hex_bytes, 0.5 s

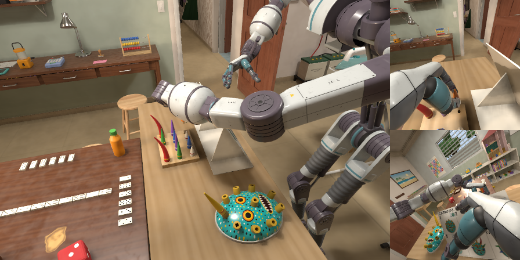R 207 464 997, 17 42 -89, -98 -1 -20, 119, tips 21 -14 152, 30 130 154, 6 130 154. L -94 625 994, 37 91 18, 43 0 -90, 1, tips 21 -42 152, 25 -73 155, 9 -54 82. Base. Camera 1541, -2 60 80, 100 4 0

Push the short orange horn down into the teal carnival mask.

800800800800800800000800800800800800800800800800836BB74D29567F554FFFF8008008008008008008007F17F3800800800
